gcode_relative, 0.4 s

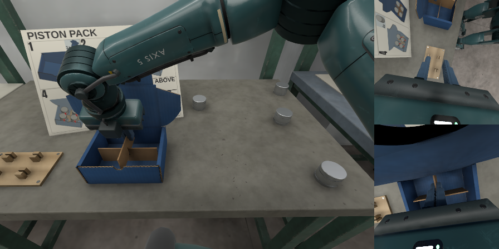R 444 97 891, 35 -4 -94, -12 -99 0, 2. L 430 363 1032, -6 -42 -90, -99 12 1, 30. Base. Head -7 40. Camera 113 -11 1193, 76 -10 -65, -13 -99 0

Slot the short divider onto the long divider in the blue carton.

T1 G91 G1 X-0.5 Y0.0 Z-21.2 A0.0 B0.0 C0.0 S0.0
